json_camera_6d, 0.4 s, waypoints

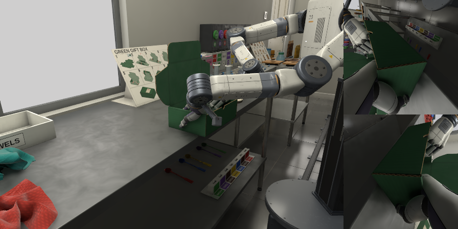R 190 -28 1062, -44 58 68, -67 29 -68, 4, tips 13 42 122, 21 60 123, 5 61 124, -12 62 121, -27 61 109. L 51 36 886, -54 58 61, -66 15 -73, 3, tips 15 -27 123, 22 -47 124, 5 -45 124, -12 -52 120, -27 -49 109. Base. Camera 348, -2 -94 -33
{"right": {"position": [0.190, -0.028, 1.062], "rotation": [0.595, 0.759, -0.266, -0.673, 0.289, -0.681], "gripper": 0.004, "thumb": [0.013, 0.042, 0.122], "index": [0.021, 0.060, 0.123], "middle": [0.005, 0.061, 0.124], "ring": [-0.012, 0.062, 0.121], "little": [-0.027, 0.061, 0.109]}, "left": {"position": [0.051, 0.036, 0.886], "rotation": [0.518, 0.801, -0.301, -0.664, 0.154, -0.732], "gripper": 0.003, "thumb": [0.015, -0.027, 0.123], "index": [0.022, -0.047, 0.124], "middle": [0.005, -0.045, 0.124], "ring": [-0.012, -0.052, 0.120], "little": [-0.027, -0.049, 0.109]}, "base": [0.000, 0.000, 0.000]}

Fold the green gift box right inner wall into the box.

{"right": {"position": [0.191, 0.002, 1.077], "rotation": [0.586, 0.779, -0.224, -0.665, 0.305, -0.682], "gripper": 0.000, "thumb": [0.019, 0.068, 0.108], "index": [0.020, 0.049, 0.119], "middle": [0.005, 0.053, 0.121], "ring": [-0.012, 0.058, 0.119], "little": [-0.027, 0.060, 0.109]}, "left": {"position": [0.050, 0.042, 0.888], "rotation": [0.531, 0.793, -0.299, -0.656, 0.160, -0.738], "gripper": 0.000, "thumb": [0.019, -0.057, 0.112], "index": [0.019, -0.028, 0.115], "middle": [0.005, -0.036, 0.118], "ring": [-0.012, -0.051, 0.120], "little": [-0.027, -0.049, 0.109]}, "base": [0.000, 0.000, 0.000]}
